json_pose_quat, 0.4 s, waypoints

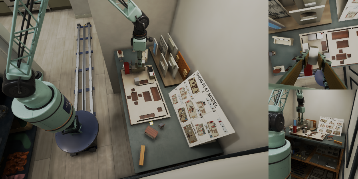R 781 99 185, 3 0 -100, -36 -93 -1, 36. Base. Camera 540 -605 949, 14 52 -84, 96 -28 -1
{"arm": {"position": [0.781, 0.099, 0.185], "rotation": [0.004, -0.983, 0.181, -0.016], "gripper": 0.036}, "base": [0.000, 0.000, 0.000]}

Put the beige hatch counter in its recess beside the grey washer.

{"arm": {"position": [0.790, 0.018, 0.151], "rotation": [-0.001, -0.999, 0.044, -0.019], "gripper": 0.026}}
